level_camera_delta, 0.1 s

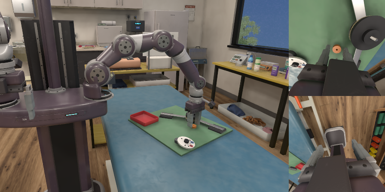R -367 242 516, 0 100 0, -95 0 -30, 94. L 261 482 962, 1 100 0, 83 -1 56, 44. Base. Camera 518, 0 33 94, 100 -1 0

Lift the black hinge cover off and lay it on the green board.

R500500500500500500500 L501462505500505500500 B500500500
